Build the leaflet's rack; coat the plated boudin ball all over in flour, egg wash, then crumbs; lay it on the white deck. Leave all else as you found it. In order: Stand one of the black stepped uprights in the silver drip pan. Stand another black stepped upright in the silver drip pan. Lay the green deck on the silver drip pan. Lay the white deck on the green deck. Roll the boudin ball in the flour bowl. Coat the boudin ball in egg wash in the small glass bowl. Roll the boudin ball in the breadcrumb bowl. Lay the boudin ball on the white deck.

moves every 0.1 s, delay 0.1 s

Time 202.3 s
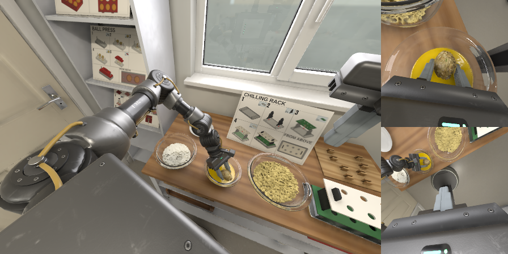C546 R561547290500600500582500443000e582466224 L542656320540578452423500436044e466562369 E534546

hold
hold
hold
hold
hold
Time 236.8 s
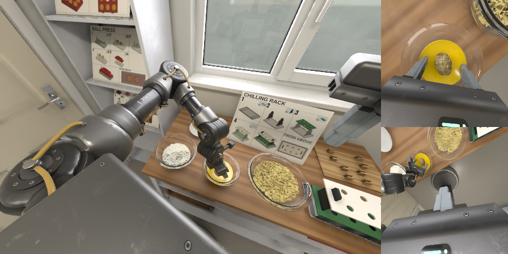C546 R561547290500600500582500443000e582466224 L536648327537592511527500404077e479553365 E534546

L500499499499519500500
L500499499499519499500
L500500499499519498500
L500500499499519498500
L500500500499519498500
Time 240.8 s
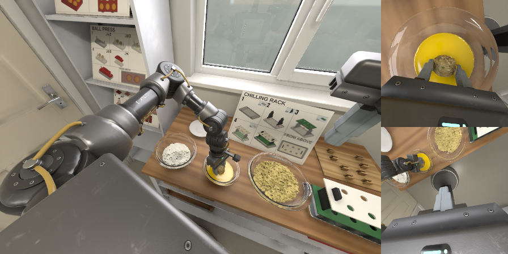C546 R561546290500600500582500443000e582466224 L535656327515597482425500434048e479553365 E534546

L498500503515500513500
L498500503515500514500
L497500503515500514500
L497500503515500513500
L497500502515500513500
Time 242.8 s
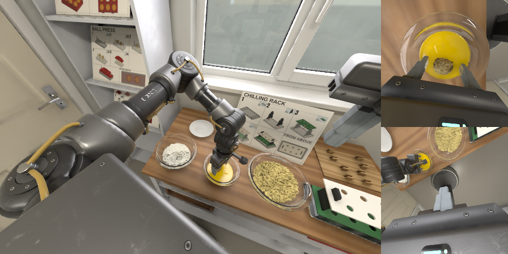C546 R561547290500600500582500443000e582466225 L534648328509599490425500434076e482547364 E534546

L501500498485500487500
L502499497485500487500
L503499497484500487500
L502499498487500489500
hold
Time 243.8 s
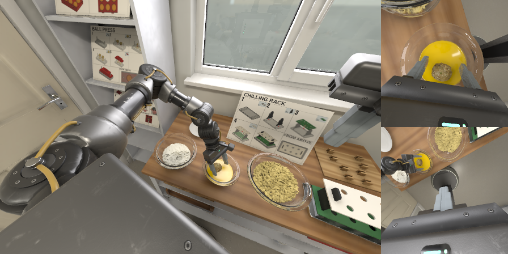C546 R561547290500600500582500443000e582466225 L535648327532587462425500434076e461557370 E534546

L494506507506504504493
L493510509507506506500
L493512508507506506496
L495515505505504504500
L497515503503502502500
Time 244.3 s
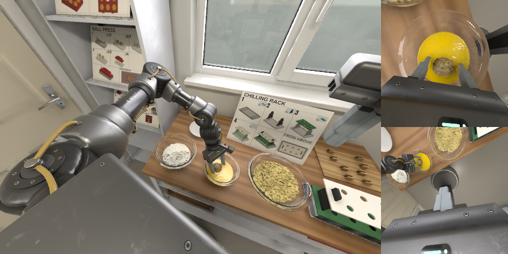C546 R561547290500600500582500443000e582466225 L533652330524592468420500440065e465556369 E534546

L499510501
L500504500
hold
L500500499500500500483
L500500500
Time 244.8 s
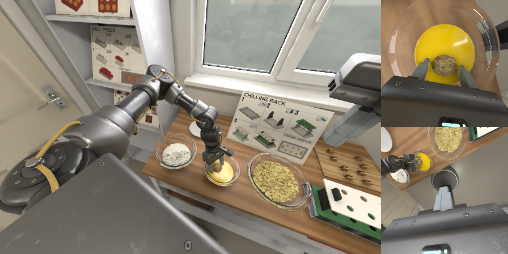C546 R561547290500600500582500443000e582466224 L532656330522593470419500441065e467558369 E534546

hold
hold
L500500500500499500500
L501500499500495500500
L502500498500491500500e499499500
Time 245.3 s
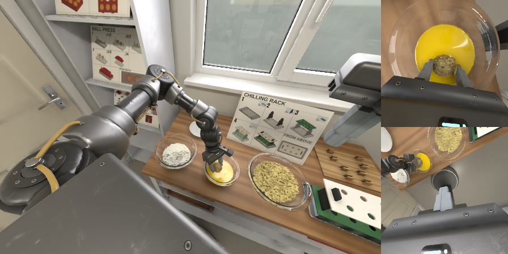C546 R561547290500600500582500443000e582466224 L532656330522593470419500441048e467558369 E534546

Re500500500 L503499498500487500500
L504499497500483500500
L503500496500481500500
L504499497500481500500
L504500497500481500500
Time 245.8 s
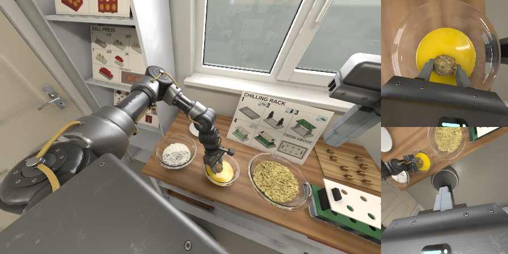C546 R561547290500600500582500443000e582466224 L533656329528593476436500423048e466559369 E534546

L504500497500481500500
L503499497500481500500
L503499497500481500500
L503500498500481500500
L502500498500481500500e508501498
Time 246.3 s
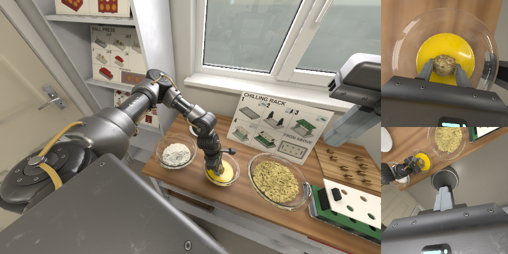C546 R561547290500600500582500443000e582466224 L535656328535593486464500407048e466562369 E534546

L502500499500481500500
L501500499501481500500
L500500500500481500500
L500500500500481500500
L500500501500481500500
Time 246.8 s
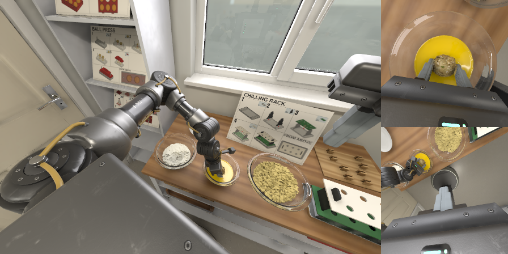C546 R561547290500600500582500443000e582466225 L536656327537593499497500400048e470563368 E534546

L500500500501482500500
L500500501500481500500
L500500500500481500500e521496494
L500500500500483500500
L500500500500485500500
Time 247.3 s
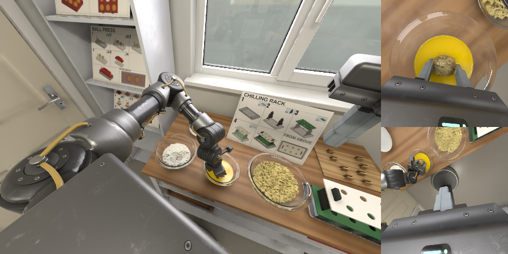C546 R561547290500600500582500443000e582466225 L536656328536593511530500405048e478563365 E534546

L500500501500488500500
L499500501501492500520
L500500500501496500500
L500500500
hold
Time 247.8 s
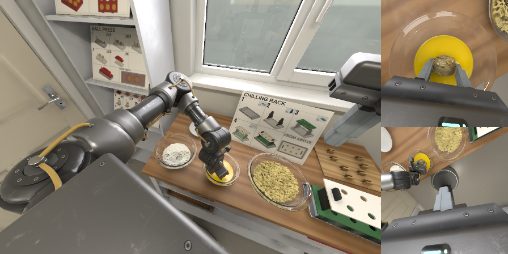C546 R561547290500600500582500443000e582466224 L536656328534593518547500412055e485562363 E534546

hold
hold
L500498500500500500504
L500490499500504500500
L500482499500508500500
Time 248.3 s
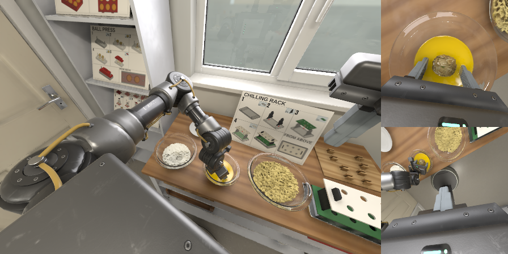C546 R561547290500600500582500443000e582466224 L536655328534593518546500411072e484560363 E534546

L500480499500513500500
L500485499500516500500
L500491500499518500500
L501496500499519499503
L501498500500520499500e478502506
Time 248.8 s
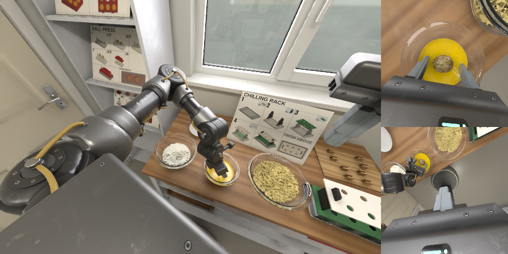C546 R561547290500600500582500443000e582466225 L536648328537593510526500403072e478556366 E534546

L500498499500521498500
L500498499500521498500
L500499499500520498500
L500499499500520498500
L500499499499521498500
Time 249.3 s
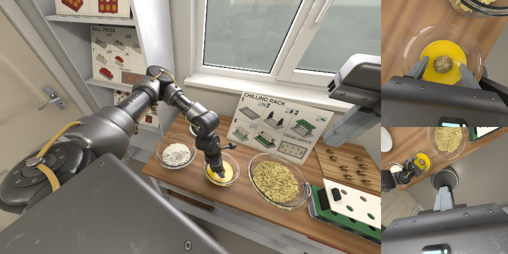C546 R561547290500600500582500443000e582466225 L536647327540592496491500400075e467558369 E534546

L500500498499521498500
L500500499499520498500e490499502
L500501499498520497500
L499501499498520497500
L499502499498520497500
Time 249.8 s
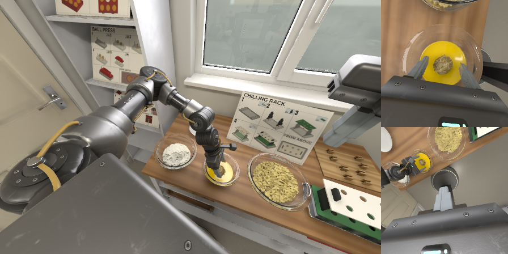C546 R561547290500600500582500443000e582466225 L536648327539590479453499412075e460560370 E534546

L500501499498520497500
L500501499498519497500
L499501499499517498500
L499501499499513498500
L500500500499509499500
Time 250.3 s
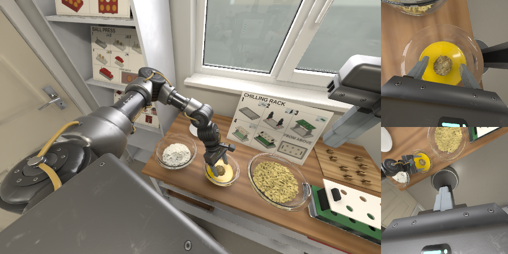C546 R561547290500600500582500443000e582466225 L536649326534587464428500431075e460560370 E534546

L500500500
L500500500500502500500
hold
hold
hold
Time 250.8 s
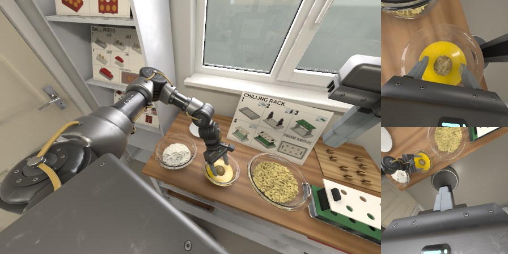C546 R561547290500600500582500443000e582466225 L536649326532587462423500436075e461560370 E534546

L500503500499503499496
L500507500497506498492
L500512499497508498500
L501515499497507498497
L501516499
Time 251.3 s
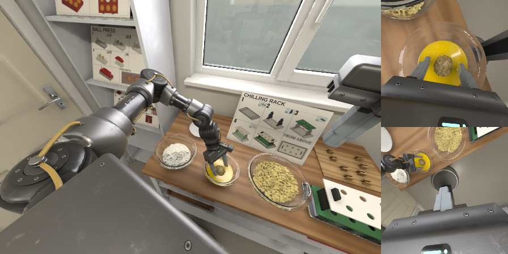C546 R561547290500600500582500443000e582466225 L536651326531585457419500441067e461562370 E534546

L500515499
L500509499
hold
L500503499500500499478
hold
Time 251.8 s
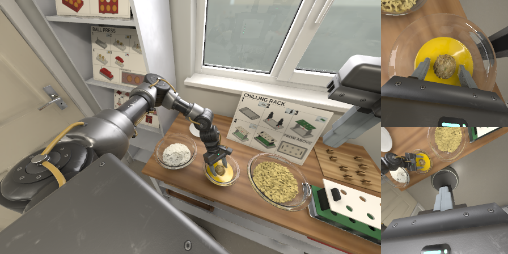C546 R561547290500600500582500443000e582466225 L536656326530584455417500444064e463565369 E534546

hold
hold
L499502499502500502500e506496500
L499502500507500506500e518490498
L499501501512500508500
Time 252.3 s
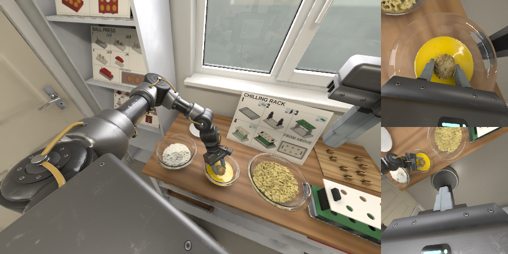C546 R561547290500600500582500443000e582466225 L536656326529585457417500444043e464564369 E534546

L498500502514500510500
L498500502515500510500
L498500503515500510500
L498500503516500510500
L498500503516500511500
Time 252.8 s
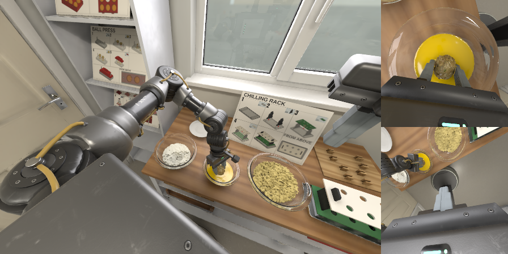C546 R561547290500600500582500443000e582466225 L535657327513597480417500444043e481556365 E534546

L498500502515500511500
L498500503515500511500
L498500503515500510500e542489475
L498500503516500510500
L498500502515500510500
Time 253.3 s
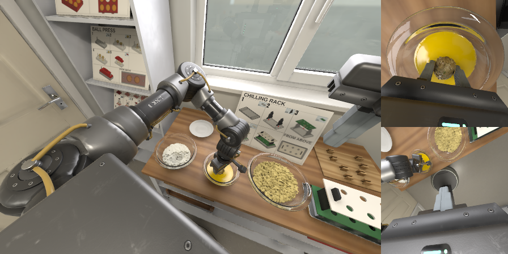C546 R561547290500600500582500443000e582466225 L534657329495600507417500444043e502550353 E534546

L498499502515500511500
L499499502512500509500
L500500501507500505500
L499500501
hold
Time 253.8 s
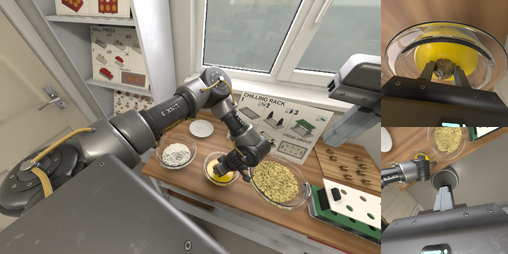C546 R561547290500600500582500443000e582466225 L533656329482595525417500444043e513550344 E534546

hold
hold
hold
hold
hold
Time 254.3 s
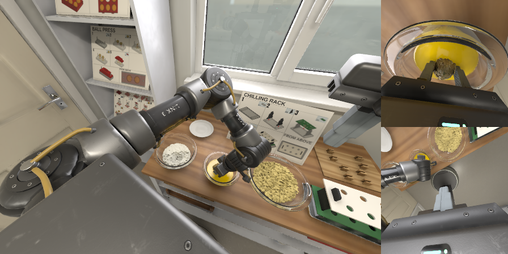C546 R561547290500600500582500443000e582466225 L533656329482595525417500444043e513550344 E534546

hold
hold
hold
hold
hold
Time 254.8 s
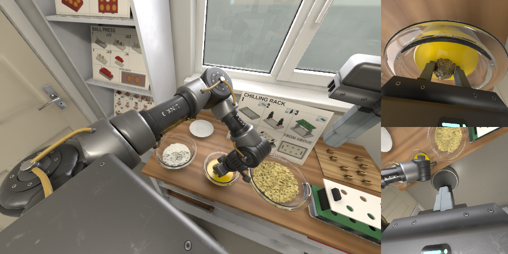C546 R561547290500600500582500443000e582466225 L533656329482595525417500444043e514550344 E534546

L500490500
L500479500500499499500
L498470502500496497500
L497468503499491494500
L495469505498487492500
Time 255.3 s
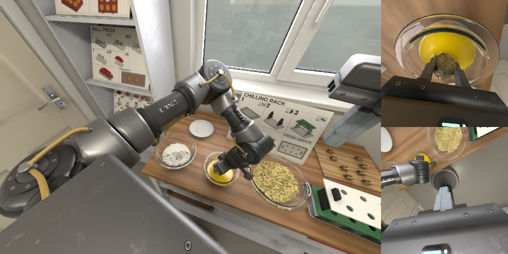C546 R561547290500600500582500443000e582466225 L533650330484595525418501442043e511545345 E534546

L494472506498485490500
L494476507498484490500
L494478507498483490500
L493480507498483490500
L492481508499484491500
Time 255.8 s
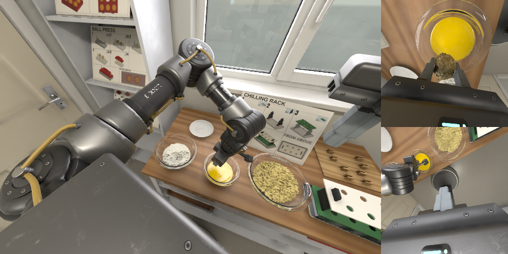C546 R561547290500600500582500443000e582466225 L530635333495598518440512421043e495533355 E534546

L490482509499483492500
L489483510498483492500
L487484512498482493500
L485486513499482494500
L484487513499482494500e470490508
